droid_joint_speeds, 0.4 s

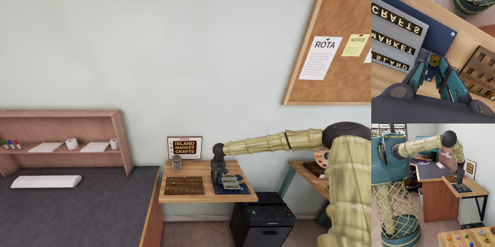R joints 118 58 39 110 -83 -61 50, 673 -384 45, -1 1 -100, 12 99 1, 24. Torso joints 716. Base. Camera 139 -26 728, 88 -24 -41, -26 -96 0

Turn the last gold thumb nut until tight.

[0.03, 0.01, -0.03, 0.00, 0.01, 0.02, 0.75, 1.00, 0.001, 0.000, 0.000, 0.000]
